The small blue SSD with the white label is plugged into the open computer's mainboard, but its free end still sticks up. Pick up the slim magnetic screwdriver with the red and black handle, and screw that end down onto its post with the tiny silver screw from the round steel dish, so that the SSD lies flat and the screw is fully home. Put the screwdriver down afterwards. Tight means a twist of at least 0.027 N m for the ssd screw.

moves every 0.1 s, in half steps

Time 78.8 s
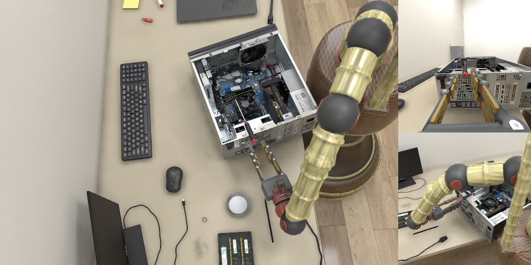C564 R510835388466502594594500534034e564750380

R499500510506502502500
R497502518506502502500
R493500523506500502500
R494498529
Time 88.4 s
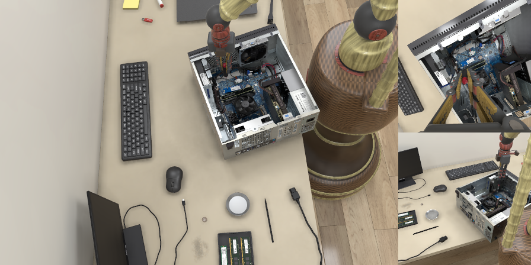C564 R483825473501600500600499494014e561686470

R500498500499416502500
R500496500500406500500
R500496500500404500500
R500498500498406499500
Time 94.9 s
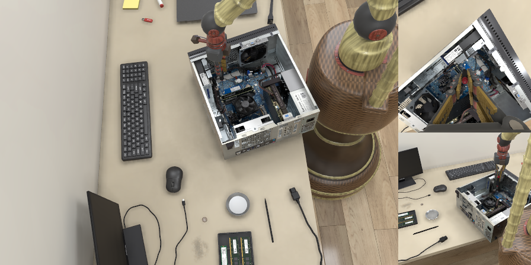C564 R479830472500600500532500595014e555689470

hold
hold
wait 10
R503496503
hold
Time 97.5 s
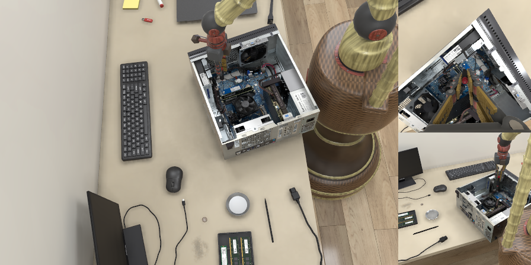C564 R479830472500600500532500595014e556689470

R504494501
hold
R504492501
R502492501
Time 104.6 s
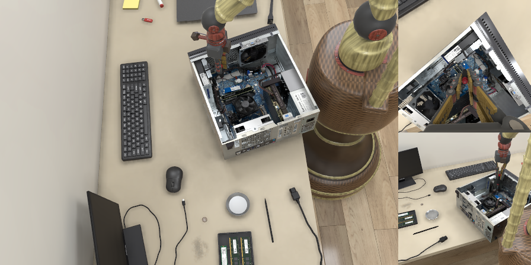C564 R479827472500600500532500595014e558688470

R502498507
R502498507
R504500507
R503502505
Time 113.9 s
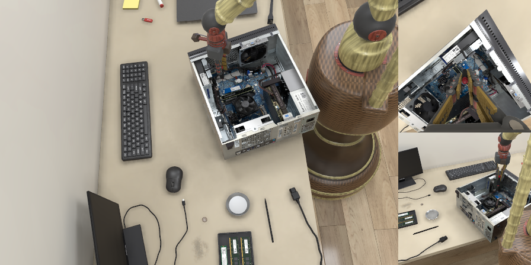C564 R479829473500600501532499595014e557690470

hold
R502496501
hold
hold
R502496499
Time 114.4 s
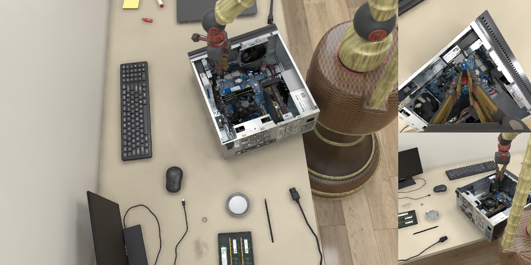C564 R479829473500600501532499595014e557690470

hold
hold
hold
hold
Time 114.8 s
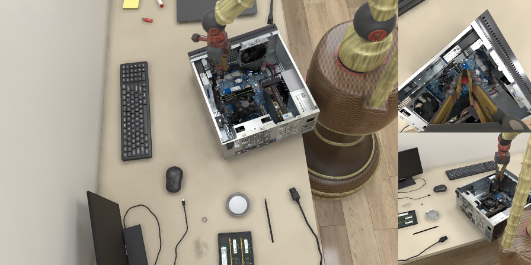C564 R479829472500600500532500595014e557690470

hold
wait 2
R502498501
hold
R502500501
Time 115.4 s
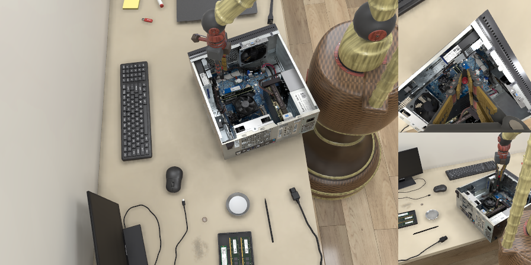C564 R479829472500600500532500595014e557690470

R502500501
R502500501
R502500501
R504500501
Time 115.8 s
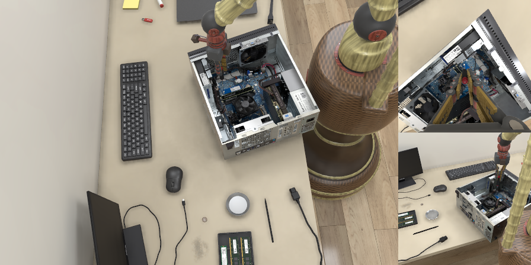C564 R479830472500600500532500595014e557690470

R504500501
hold
hold
R501498502
hold
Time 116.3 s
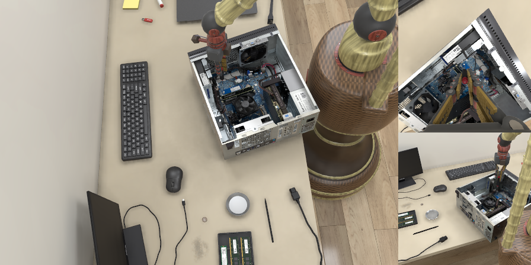C564 R479831472500600500532500595014e556690470

hold
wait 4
R502496499
hold
hold
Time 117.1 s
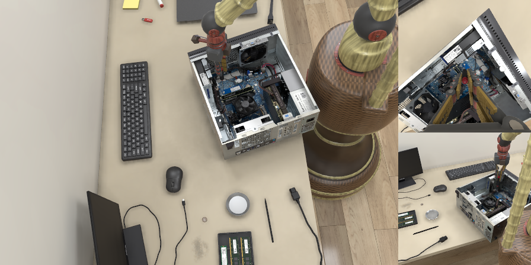C564 R479831472500600500532500595014e556690470

hold
R502498501
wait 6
R503498503
hold
hold
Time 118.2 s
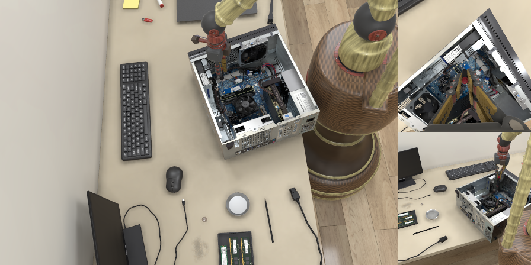C564 R479831472500600500532500595014e556690470

R503498503
hold
R503500503
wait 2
R502502501
hold
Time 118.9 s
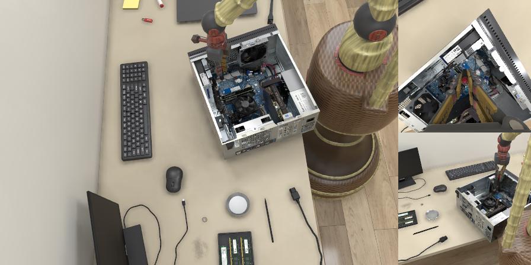C564 R479831472500600500532500595014e556691470

hold
hold
R504500501500520500500
R504500501500538500500
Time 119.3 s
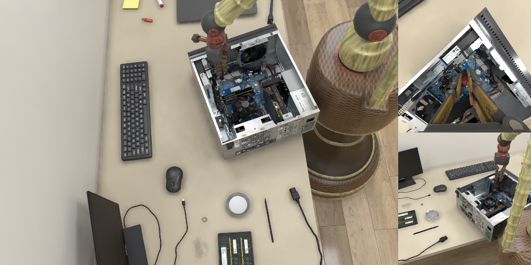C564 R479831472500600500540500592014e556691470

R504500501500552500500
R504500501500558500500
R504500501500562500500
R504500501500564500500
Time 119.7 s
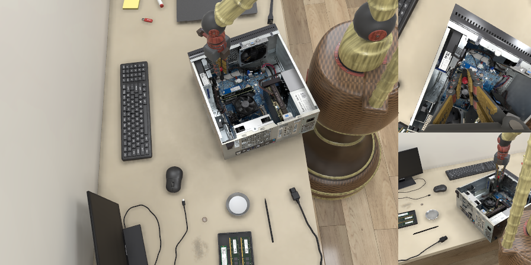C564 R479831472500600500573500568014e556690470

R504498501500564500500
R504498501500562500500
R504498501500558500500
R504500501500548500500
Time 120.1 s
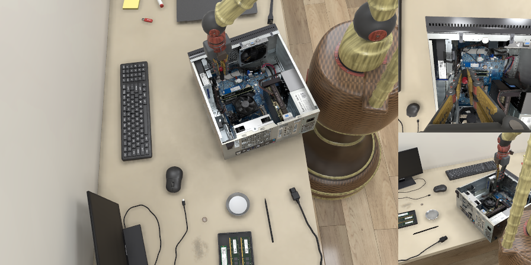C564 R479831472500600500595500531014e556690470

R504500501500510500500
R502500501500470500500
R502500501498446499500
R500500500498438499500
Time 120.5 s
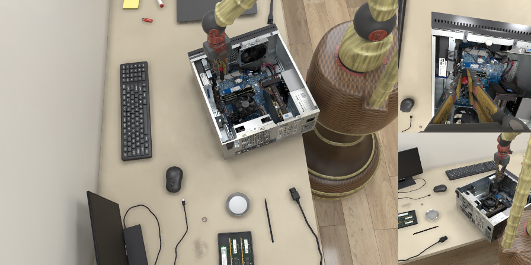C564 R479831472500600500587500550014e556690470

R502500501500436500500
R502500501499434502500
R502500501499434502500
R502500501500436500500
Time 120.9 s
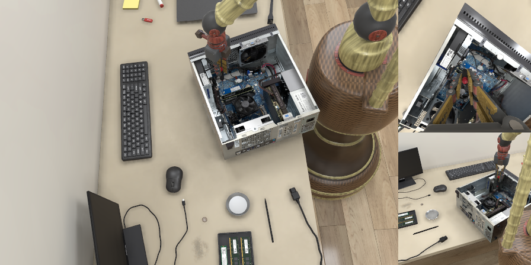C564 R479831472500600500556500583014e556690470

R502500501500444500500
R502500501500454500500
R502500501500472500500
hold
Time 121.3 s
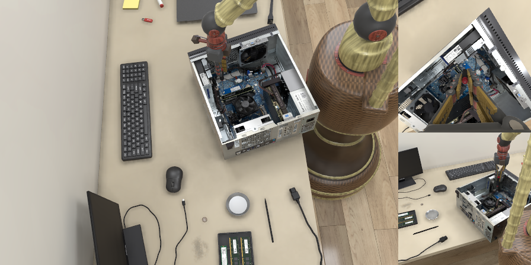C564 R479831472500600500532500595014e556690470

hold
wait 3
R503498505
hold
R503496505
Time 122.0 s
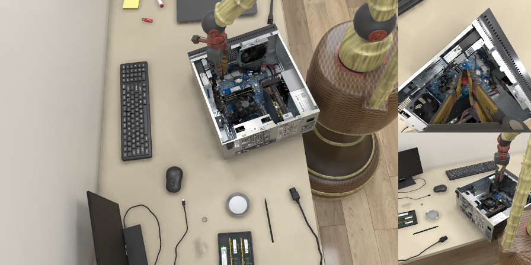C564 R479831472500600500532500595014e556690470

R503496505
R503494505
R500494506
R500496506
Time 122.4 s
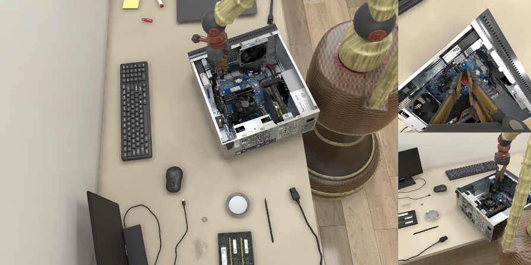C564 R479830473500600500532500595014e556690470

hold
R503498503
hold
hold
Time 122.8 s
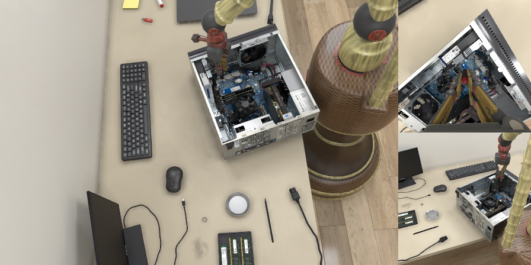C564 R479831473500600500532500595014e556690470

hold
R502498501
hold
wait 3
R502496501
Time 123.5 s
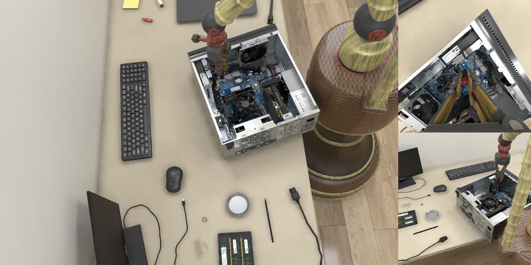C564 R479831473500600500532500595014e556690470

R502498499
hold
R502498499
R501496498
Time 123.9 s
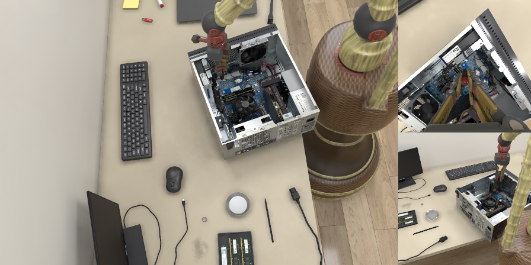C564 R479831473500600501532499595014e556690470

R501496498
R502498499
hold
hold
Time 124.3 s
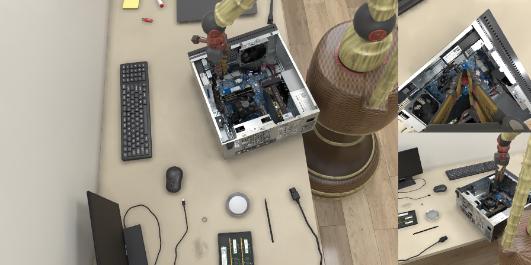C564 R479831472500600501532499595014e556690470

hold
hold
R502498501498500499500
hold
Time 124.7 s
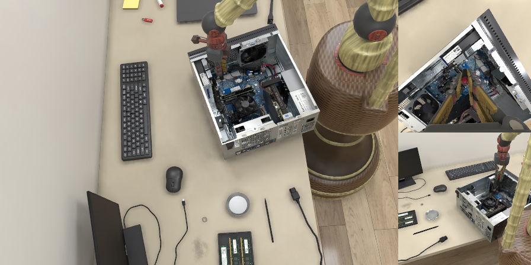C564 R479831472500600501532499595014e556690470

hold
hold
R502496499
hold
R505496497
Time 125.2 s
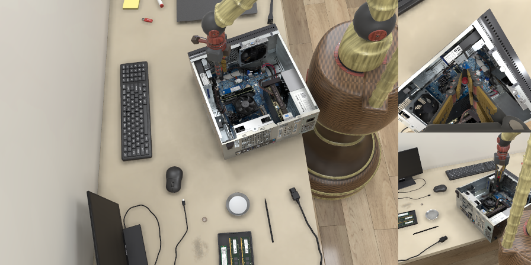C564 R479831472500600501532499595014e556690470

hold
hold
hold
hold
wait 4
